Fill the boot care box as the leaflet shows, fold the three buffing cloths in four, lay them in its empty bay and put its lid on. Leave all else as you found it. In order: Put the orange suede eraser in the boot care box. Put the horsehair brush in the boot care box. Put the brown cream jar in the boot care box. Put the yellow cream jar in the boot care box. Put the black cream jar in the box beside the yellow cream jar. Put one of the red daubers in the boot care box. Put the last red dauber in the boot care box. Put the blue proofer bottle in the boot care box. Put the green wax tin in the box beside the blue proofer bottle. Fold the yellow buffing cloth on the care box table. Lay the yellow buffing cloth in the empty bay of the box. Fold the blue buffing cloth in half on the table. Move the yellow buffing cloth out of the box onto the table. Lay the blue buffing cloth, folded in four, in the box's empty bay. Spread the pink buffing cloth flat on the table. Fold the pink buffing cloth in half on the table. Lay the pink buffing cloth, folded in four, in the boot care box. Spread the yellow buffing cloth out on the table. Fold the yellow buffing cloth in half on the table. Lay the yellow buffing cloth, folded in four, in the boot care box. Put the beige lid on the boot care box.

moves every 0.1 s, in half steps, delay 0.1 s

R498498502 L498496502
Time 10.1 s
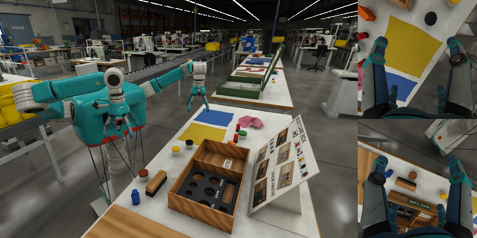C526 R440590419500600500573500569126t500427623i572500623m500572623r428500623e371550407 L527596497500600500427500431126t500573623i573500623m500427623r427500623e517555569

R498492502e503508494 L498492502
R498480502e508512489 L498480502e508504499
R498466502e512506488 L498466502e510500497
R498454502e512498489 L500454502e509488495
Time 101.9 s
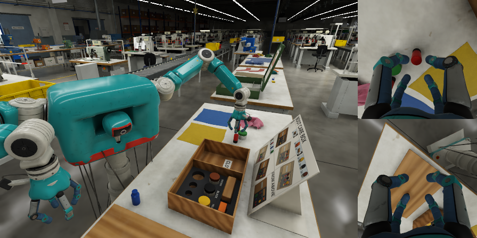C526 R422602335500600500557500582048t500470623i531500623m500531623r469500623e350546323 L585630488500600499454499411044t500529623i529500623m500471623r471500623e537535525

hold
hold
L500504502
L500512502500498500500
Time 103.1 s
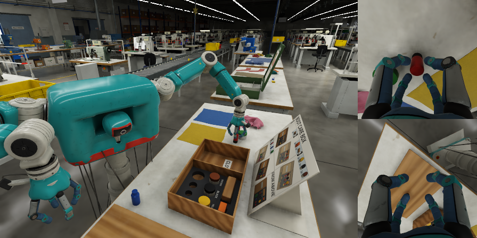C526 R422602335500600500557500582048t500470623i531500623m500531623r469500623e350546323 L585640488500600500455500411037t500526623i525500622m500476623r475500622e541539523

Lt500501500
hold
Lt500496500i497500500m500504500r504500500
Li495500500m500505500
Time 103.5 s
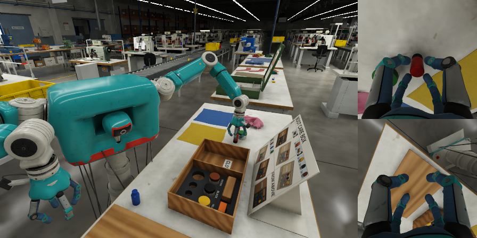C526 R422602335500600500557500582048t500470623i531500623m500531623r469500623e350546323 L585640488500600500455500411039t500527623i526500623m500474623r474500623e541539523

Lt500495500m500506500r505500500
L500498502t500495500i495500500m500505500r505500500
Lt500495500i495500500m500505500r505500500
L500498502502500500500t500495500i495500500m500506500r505500500
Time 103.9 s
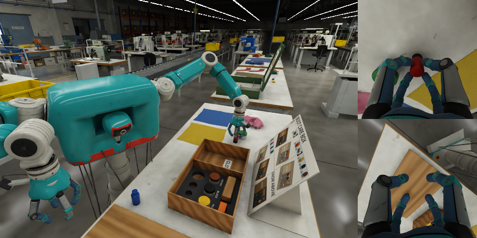C526 R422602335500600500557500582048t500470623i531500623m500531623r469500623e350546323 L585640488500600500455500411028t500521623i522500623m500480623r479500623e541539523

Lt500495500i495500500m500506500r505500500
Lt500501500i500500499m500501500r505500500
Lt500496498i493500497m500507496r506500497
Lt500491496i487500494m500514493r512500494
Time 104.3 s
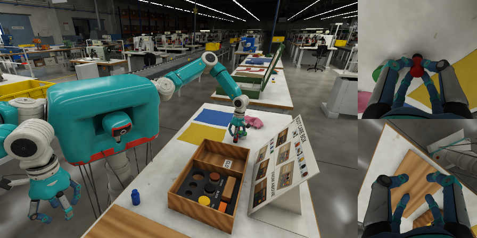C526 R422602335500600500557500582048t500470623i531500623m500531623r469500623e350546323 L585640488500600500455500411023t500519624i519500624m500482624r483500624e541539523

Lt500490495
Lt500491496m500512494
hold
Lr511500494
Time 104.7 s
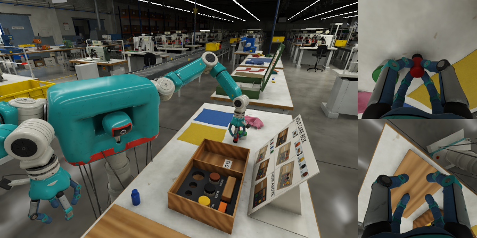C526 R422602335500600500557500582048t500470623i531500623m500531623r469500623e350546323 L585640488500600500455500411021t500517623i518500623m500483623r484500623e541539523

hold
hold
L500488500
L500476500
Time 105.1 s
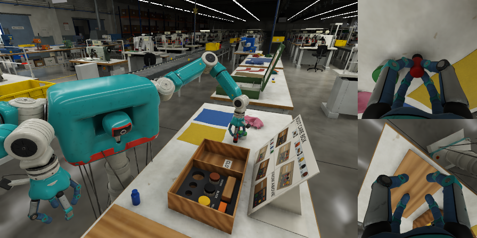C526 R422602335500600500557500582048t500470623i531500623m500531623r469500623e350546323 L585640488500600500455500411021t500517623i518500623m500483623r484500623e541539523

L498460502
L498448502
L500432502
L498420500
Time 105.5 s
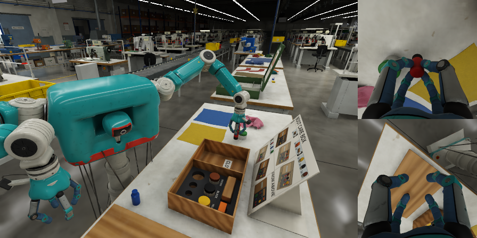C526 R422602335500600500557500582048t500470623i531500623m500531623r469500623e350546323 L585631488500600500455500411021t500517623i518500623m500483623r484500623e537534525

L495412495
L488412486500498500500
L472430466498492500500e480490513
L457454444498486502500
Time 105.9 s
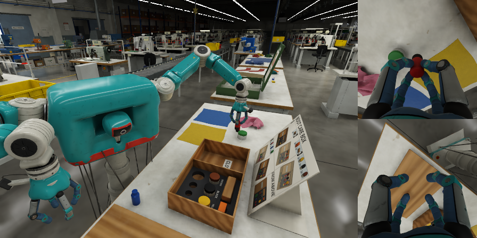C526 R422602335500600500557500582048t500470623i531500623m500531623r469500623e350546323 L583613486500600500456500410021t500517623i518500623m500483623r484500623e531530529

L449478432497484504500
L446492426497484504500
L444498424498484502500
L444500424498484502500
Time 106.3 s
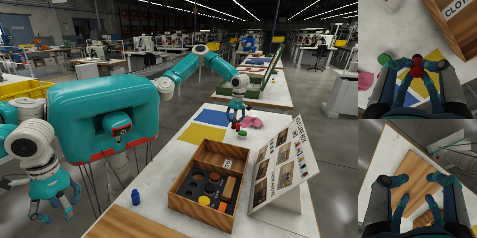C526 R422602335500600500557500582048t500470623i531500623m500531623r469500623e350546323 L572609471499600499467498406021t500517623i518500623m500483623r484500623e533531527

L444500426498484502500
L444498426498484502500
L444498426498484502500
L444498426498484502500
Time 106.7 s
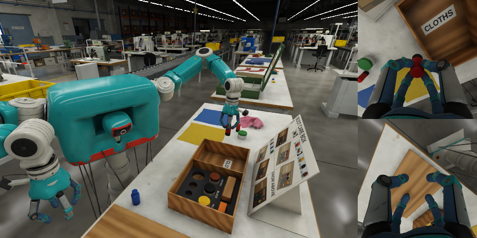C526 R422602335500600500557500582048t500470623i531500623m500531623r469500623e350546323 L560609455498600497478497402021t500517623i518500623m500483623r484500623e540535522

L444498424495484503500
L444498424495484503500
L444498426498484502500
L444498426498484502500
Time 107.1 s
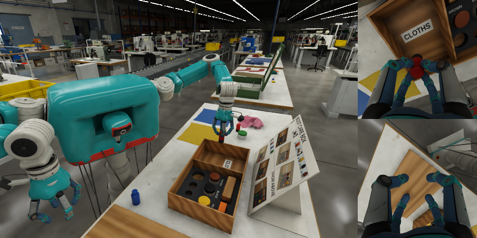C526 R422602335500600500557500582048t500470623i531500623m500531623r469500623e350546323 L547609438496600495490495401021t500517623i518500623m500483623r484500623e550544511

L444498426498482502500e539536423
L444498426498484502500
L444498426498484502500
L444498426498484502500i488501495m501512495r510501495
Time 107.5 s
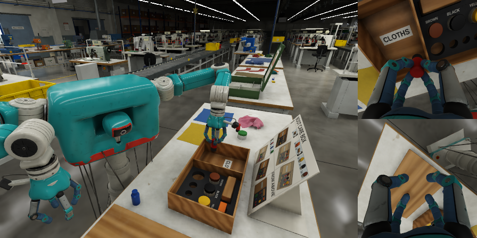C526 R422602335500600500557500582048t500470623i531500623m500531623r469500623e350546323 L535609422496600494502494400021t500517623i518500623m500483623r484500623e558552492

L444498426498484502500i488501495m501512495r510501495
L444498426497482504500i488501495m501512495r510501495
L444498426498482502500i488501494m501512494r510501495
L443498428498484502500i488501494m501512494r510501495
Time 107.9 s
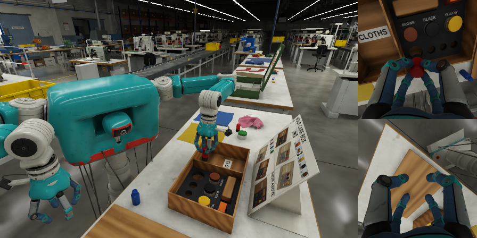C526 R422602335500600500557500582048t500470623i531500623m500531623r469500623e350546323 L523609405495600492515493401021t500517623i518500623m500483623r484500623e560558471

L443498428496484501500i488501494m501512494r510501495
L447500430496484501500i488501495m501512494r511501495e480506412
L454506439498486502500i489501495m501512495r511501495
L460514450498488502500i488501495m501512495r511501495
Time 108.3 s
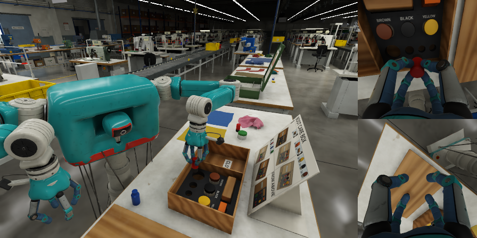C526 R422602335500600500557500582048t500470623i531500623m500531623r469500623e350546323 L511609389495599490526491404021t500517623i518500623m500483623r484500623e556560452

L471524464498492502500i488501495m501512495r510501495
L479530475i488501495m502512494r510501495
L488536484i488501495m502512494r510501495
L491540489i488501494m502512494r510501495
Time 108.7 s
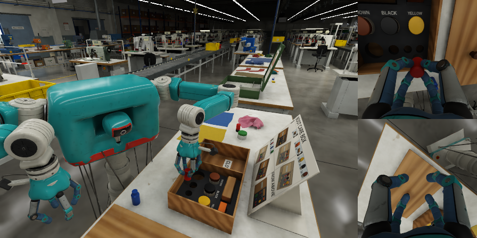C526 R422602335500600500557500582048t500470623i531500623m500531623r469500623e350546323 L505614382495599489531491405021t500517623i518500623m500483623r484500623e553563445

L495540493i488501495m502512495r510501496
L497540495i488501495m502512495r510501496
L496542497t500491496i488501495m502512495r510501496
L496538497i488501494m502512494r511501495
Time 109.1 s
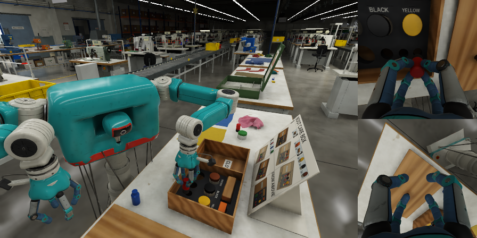C526 R422602335500600500557500582048t500470623i531500623m500531623r469500623e350546323 L504625380495599489531491405021t500517623i518500623m500483623r483500623e552570443

L498530498i488501494m502512494r511501495
L500520500i488501494m502512494r511501495
L498508502i488501495m502512495r511501495
Li488501495m502512495r511501495
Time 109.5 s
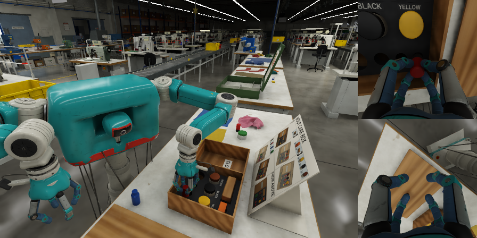C526 R422602335500600500557500582048t500470623i531500623m500531623r469500623e350546323 L504631380495599489531491405021t500517623i518500623m500483623r484500623e551573443

Li488501495m502512495r511501495
Li488501494m502512494r510501495
L500498500i488501494m502512494r510501495
L498500500i488501494m502512494r510501495
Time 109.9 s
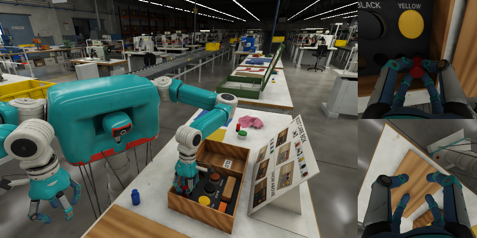C526 R422602335500600500557500582048t500470623i531500623m500531623r469500623e350546323 L504631379495599489531491405021t500517623i518500623m500483623r484500623e551573443

Li488501495m502512495r510501496
L498500502i488501495m502512495r510501496
L496502501i488501495m502512495r510501496
L496502501i488501495m502512495r511501495
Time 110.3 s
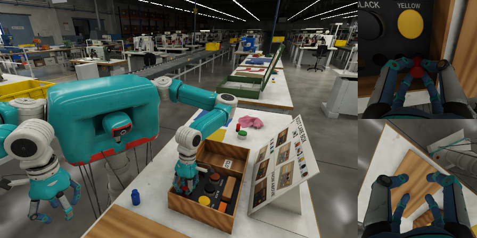C526 R422602335500600500557500582048t500470623i531500623m500531623r469500623e350546323 L503632379495599489531491405021t500517623i518500623m500483624r483500623e551574442

L496502501i488501495m502512495r511501495
Li488501494m502512494r511501495
Li488501494m502512494r510501495
L500496502i488501494m502512494r510501495
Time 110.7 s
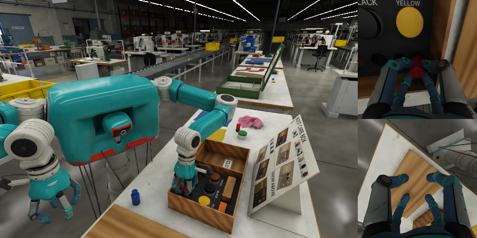C526 R422602335500600500557500582048t500470623i531500623m500531623r469500623e350546323 L503633379495599489531491405021t500517623i518500623m500483623r484500623e551574442

Li488501495m502512495r510501495
Li488501495m502512495r510501495
Li488501494m502512494r510501495
L500498502i488501494m502512494r510501495
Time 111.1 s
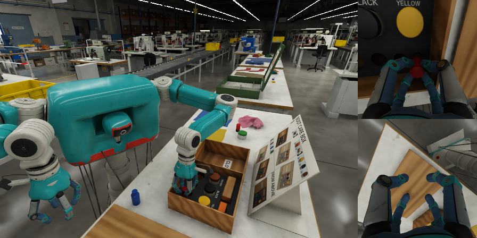C526 R422602335500600500557500582048t500470623i531500623m500531623r469500623e350546323 L503633379495599489531491405021t500517623i518500623m500483624r484500623e551574442

L500502500i488501494m502512494r510501495
L498506500i488501495m502512495r510501496
L498506500i488501495m502512495r510501496
L500506500i488501495m502512495r510501496
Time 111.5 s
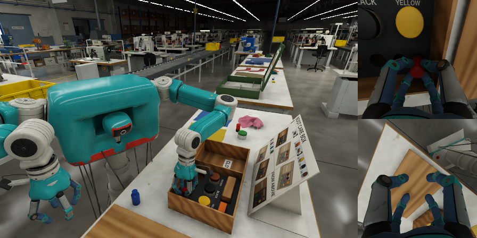C526 R422602335500600500557500582048t500470623i531500623m500531623r469500623e350546323 L503634379495599489531491405021t500517623i518500623m500483623r483500623e551575442

L500506500i488501494m502512494r510501495
L500506500i488501494m502512494r510501495
L498506500i488501494m502512494r510501495
L498504502i488501494m502512494r510501495
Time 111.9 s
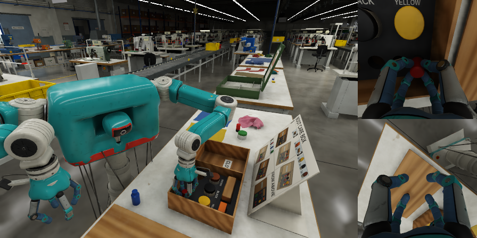C526 R422602335500600500557500582048t500470623i531500623m500531623r469500623e350546323 L503636379495599489531491405021t500517623i518500623m500483623r484500623e550576442

Li488501495m502512495r510501496
Li488501495m502512495r510501496
Li488501495m502512495r510501496
Li488501494m502512494r510501495
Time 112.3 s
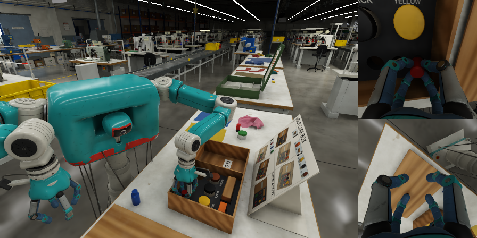C526 R422602335500600500557500582048t500470623i531500623m500531623r469500623e350546323 L503637379495599489531491405021t500517623i518500623m500483623r484500623e550576442

Li488501494m502512494r510501495
Li488501495m502512495r510501495
Li488501495m502512495r510501495
Li488501495m502512495r510501496
Li488501494m502512494r510502495
Li488502494m502512494r510502495
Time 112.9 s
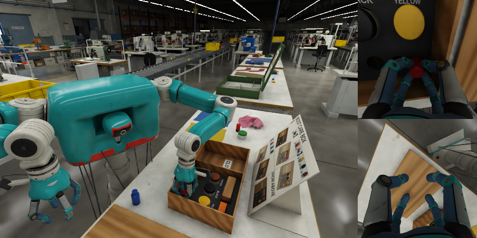C526 R422602335500600500557500582048t500470623i531500623m500531623r469500623e350546323 L503637379495599489531491405021t500517623i518500623m500483623r484500623e550576442

Li488502494m502512494r510502495
Lt500493497i491501496m501509496r508501497
L500498502t500498499i497500499m500503499r503500499
Lt500501500i501500500m500499500r499500500
Lt500502500i502500500m500498500r498500500
Lt500503500i503500500m500497500r497500500
Lt500504500i503500500m500496500r496500500
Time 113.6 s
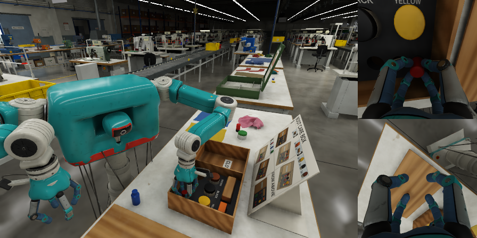C526 R422602335500600500557500582048t500470623i531500623m500531623r469500623e350546323 L503637379495599489531491405024t500519623i520500623m500482624r482500623e550576442

Lt500503500m500496500
Lr497500500
hold
hold
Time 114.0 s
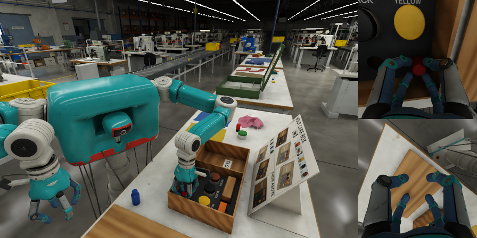C526 R422602335500600500557500582048t500470623i531500623m500531623r469500623e350546323 L503637379495599489531491405032t500523623i522500623m500478624r478500623e550576442

L498498502
hold
L500496502
L500490502
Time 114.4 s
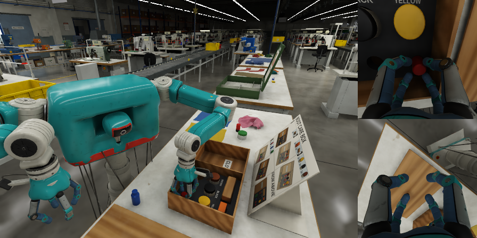C526 R422602335500600500557500582048t500470623i531500623m500531623r469500623e350546323 L503637379495599489531491405032t500523623i523500623m500477624r477500623e550576442

L499480504
L499474504
L501470504t500503500i504500500m500497500r496500500
L501468504t500506500i506500500m500494500r494500500
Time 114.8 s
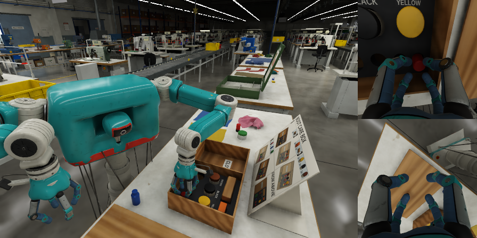C526 R422602335500600500557500582048t500470623i531500623m500531623r469500623e350546323 L503633380495599489531491405032t500523623i523500623m500477624r477500623e551575443

L501462504
L501452506
L503442510
L513436524
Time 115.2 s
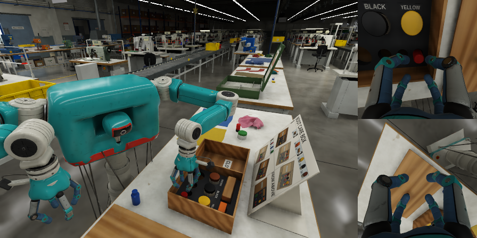C526 R422602335500600500557500582048t500470623i531500623m500531623r469500623e350546323 L504622381495599488531491405044t500529623i528500623m500472624r472500623e552569444

L525438542502502498500
L540456562502504498500
L548480575502506498500
L551494582502508500500
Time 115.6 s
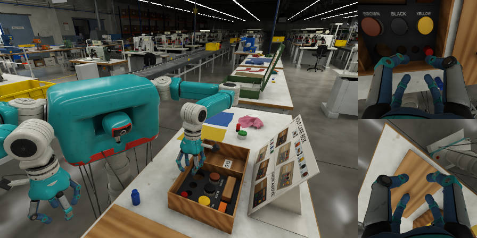C526 R422602335500600500557500582048t500470623i531500623m500531623r469500623e350546323 L510614391495599489529491405044t500529623i528500623m500471624r472500623e556563452

L549496582502508500500e519476599
L550498580502508498500
L550498580502508498500
L552498580502506498500
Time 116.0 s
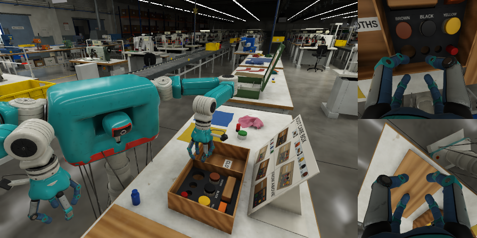C526 R422602335500600500557500582048t500470623i531500623m500531623r469500623e350546323 L521614408495599491523492403044t500529623i528500623m500471624r472500623e560559473

L552498580502506498500
L552496580502508498500
L550496580502508498500
L550496580502506498500
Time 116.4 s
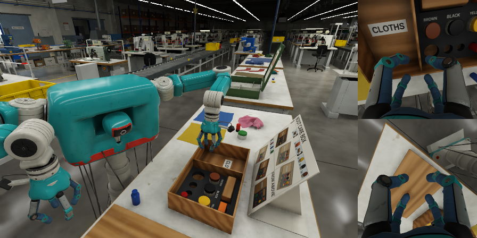C526 R422602335500600500557500582048t500470623i531500623m500531623r469500623e350546323 L535614427496600492517493402044t500529623i528500623m500471624r472500623e555550501

L550496580502506498500
L552496580502508498500
L551498582502508498500
L552498580502506500500
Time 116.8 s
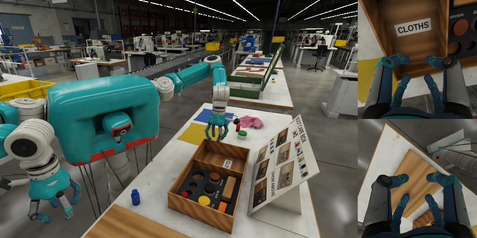C526 R422602335500600500557500582048t500470623i531500623m500531623r469500623e350546323 L544613442497600494513494401044t500529623i528500623m500471624r472500623e548542514

L550496580502506500500
L552496580502508498500
L552498580502508498500
L552498580502508498500e462480527
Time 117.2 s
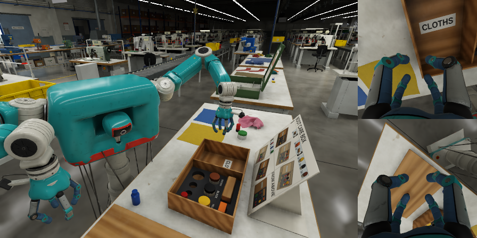C526 R422602335500600500557500582048t500470623i531500623m500531623r469500623e350546323 L557613462497600495507495400044t500529623i528500623m500471624r472500623e534530526

L552496580502508498500
L550496580502508498500
L549498582502508498500
L550498580502508498500
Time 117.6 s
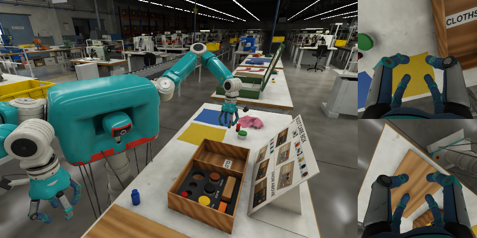C526 R422602336500600500557500582048t500470623i531500623m500531623r469500623e350546323 L567613477498600496502496400044t500529623i528500623m500471624r472500623e528528530

L552496580502506498500
L552496578502506498500
L552498580502508498500
L550498580502508498500
